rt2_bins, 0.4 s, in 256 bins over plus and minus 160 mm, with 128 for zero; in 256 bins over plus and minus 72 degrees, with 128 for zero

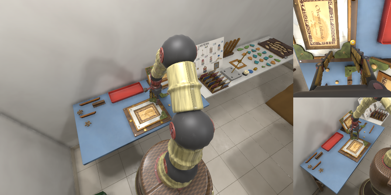R 505 -207 50, -1 0 -100, 100 -9 -1, 70. Base. Camera 40 151 899, 50 -30 -81, -52 -86 0

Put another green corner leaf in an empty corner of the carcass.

0 129 94 146 129 127 154 109 128 128 128
